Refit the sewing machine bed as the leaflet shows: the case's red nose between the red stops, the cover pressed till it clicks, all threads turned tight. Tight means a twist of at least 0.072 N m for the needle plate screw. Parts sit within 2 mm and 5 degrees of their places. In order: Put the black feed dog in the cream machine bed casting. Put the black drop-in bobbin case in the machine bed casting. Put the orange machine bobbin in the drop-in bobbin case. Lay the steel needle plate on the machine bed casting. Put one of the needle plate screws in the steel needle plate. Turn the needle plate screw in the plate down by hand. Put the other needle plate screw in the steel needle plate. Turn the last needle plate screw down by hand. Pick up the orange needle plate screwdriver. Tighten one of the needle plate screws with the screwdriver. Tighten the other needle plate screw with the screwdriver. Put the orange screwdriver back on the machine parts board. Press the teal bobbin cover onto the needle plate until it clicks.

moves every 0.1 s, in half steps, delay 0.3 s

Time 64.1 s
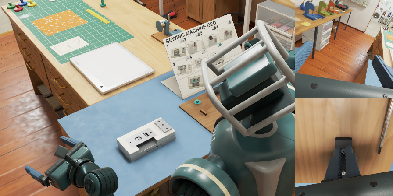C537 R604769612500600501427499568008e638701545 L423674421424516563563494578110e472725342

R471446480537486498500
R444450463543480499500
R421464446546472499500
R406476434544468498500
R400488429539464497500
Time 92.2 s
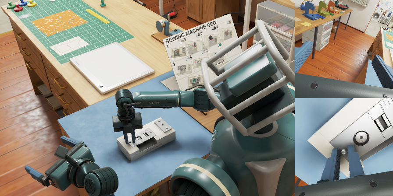C537 R466763518501600500597499524016e539717526 L423674421424516563563494578110e472725342

R498502501500376500500
R498502501500374500500
R500502503500376500500
R500502500500376500500
R500502500499376498500e500496500
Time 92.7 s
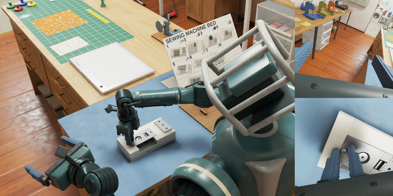C537 R465763518500600500520500598016e540714528 L423674421424516563563494578110e472725342

R500502500499374498500
R500502500498376501500
R499502498498374501500
R499504498500374500500
R498504501500374500500
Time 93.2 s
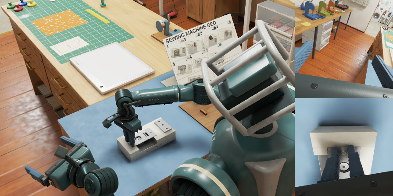C537 R465763519501600500421501561016e539711528 L423674421424516563563494578110e472725342

R500504500500376500485
R500504500500406500500
R500504500499454498500
hold
hold
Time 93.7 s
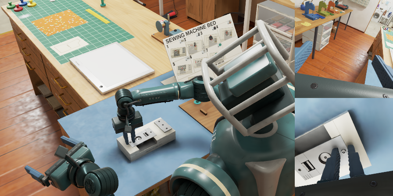C537 R465763518500600500411500455013e540708530 L423674421424516563563494578110e472725342

R498504501500532500500
R498504501500582500500
R500504500500616500500e500516497
R500504500500626500500
R499504498500626500500
